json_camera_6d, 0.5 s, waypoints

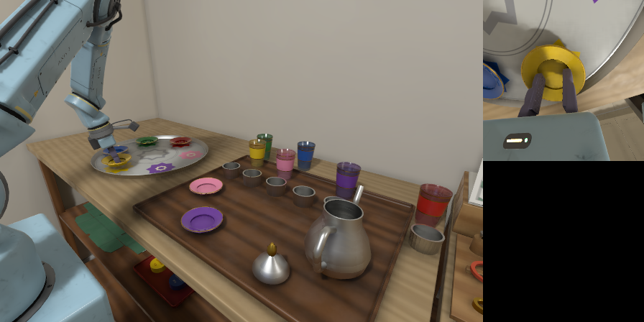R -399 -5 809, 21 84 49, 53 32 -78, 30. Base. Camera 346, 0 -92 -39
{"arm": {"position": [-0.399, -0.005, 0.809], "rotation": [0.822, -0.428, 0.377, 0.529, 0.325, -0.784], "gripper": 0.030}, "base": [0.000, 0.000, 0.000]}

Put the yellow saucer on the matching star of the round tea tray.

{"arm": {"position": [-0.398, 0.008, 0.814], "rotation": [0.824, -0.429, 0.372, 0.529, 0.343, -0.776], "gripper": 0.033}, "base": [0.000, 0.000, 0.000]}
